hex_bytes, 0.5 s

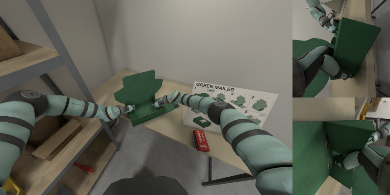R 70 589 520, -29 67 69, -85 15 -50, 0, tips 18 35 102, 18 45 105, 3 39 104. L -119 568 436, -9 83 55, -90 17 -41, 46, tips 13 -7 105, 18 -69 105, 3 -63 106. Base. Head -3 39. Camera 612, 0 71 71, 100 -1 0

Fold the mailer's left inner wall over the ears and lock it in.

7D27E67DE7FA9267E0FFF80080080080080080080080080080D88989769278A8D0ABC8027B37F38078537F37FF83C802800800800800800
